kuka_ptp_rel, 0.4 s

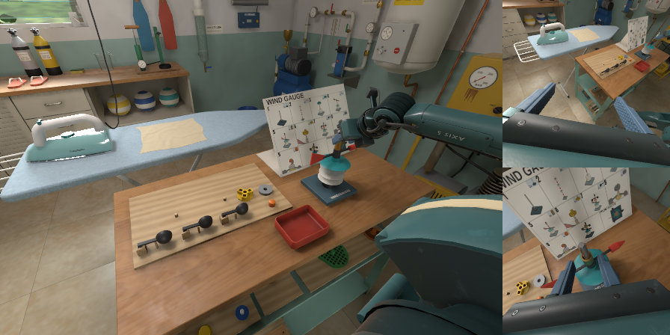R joints 81 104 -84 105 -115 48 39, 426 -618 211, 63 -32 -71, -46 -89 0, 42. L joints -3 70 51 111 -64 90 -30, 370 389 391, 57 -62 -53, -77 -63 -9, 110. Torso joints 390. Base. Head -35 36. Camera 102 -50 534, 67 -46 -58, -57 -82 0

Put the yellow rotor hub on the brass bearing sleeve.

R: PTP_REL {A1 1.59, A2 4.10, A3 -0.24, A4 13.95, A5 0.59, A6 0.62, A7 -1.56}
R: GRIP(38.8)
L: PTP_REL {A1 0.06, A2 0.25, A3 -0.17, A4 -0.10, A5 0.09, A6 -0.15, A7 0.04}
SET_torso({t1 -0.9})
